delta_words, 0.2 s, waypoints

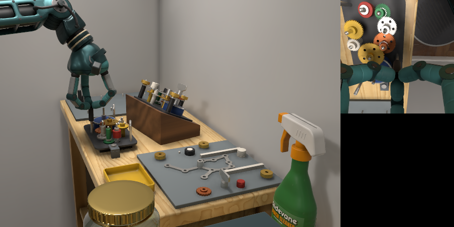R -197 295 899, 0 100 0, -99 0 11, 7, tips 0 -12 136, 10 6 136, -10 6 136. Base. Camera 379, 0 32 95, 100 -1 0

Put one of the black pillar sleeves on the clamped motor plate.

R down 5 tipaway 0 close 7t500506495i491495493m508495494 B500500500
